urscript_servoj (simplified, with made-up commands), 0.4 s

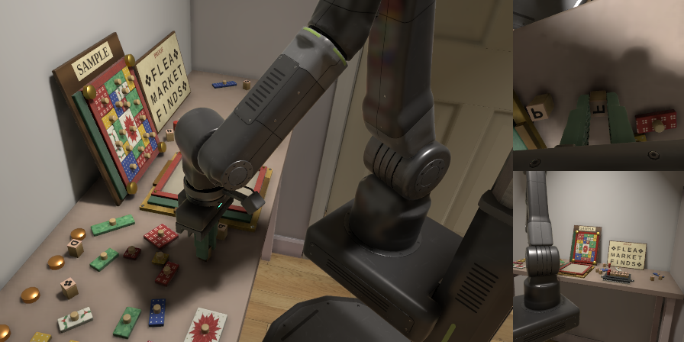R joints -78 30 106 0 44 55, 202 365 29, 0 0 -100, -40 92 0, 16. Torso joints 370. Camera -216 677 575, 57 -58 -58, -67 -74 7
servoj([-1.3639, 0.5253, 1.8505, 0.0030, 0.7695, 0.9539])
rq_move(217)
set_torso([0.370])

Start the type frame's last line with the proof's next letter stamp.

servoj([-1.3153, 0.3888, 1.8420, 0.0021, 0.9141, 0.9698])
rq_move(255)
